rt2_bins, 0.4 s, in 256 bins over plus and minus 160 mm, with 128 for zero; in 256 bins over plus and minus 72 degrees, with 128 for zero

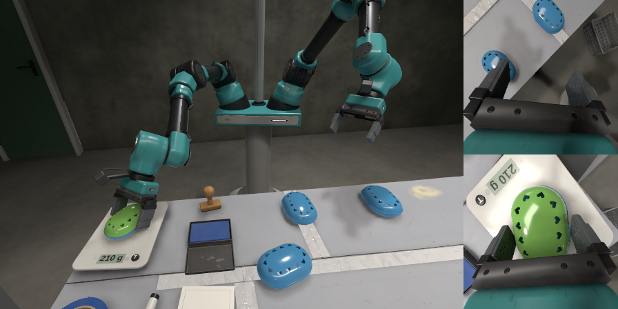R 951 -274 790, 54 -19 -82, -34 -94 0, 91. L 692 314 942, 48 -40 -78, -64 -77 0, 94. Camera 1349 88 1204, -87 -17 -47, -17 98 -4

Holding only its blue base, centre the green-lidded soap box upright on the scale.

0 128 128 135 128 128 128 0 128 128 128 128 128 128 0
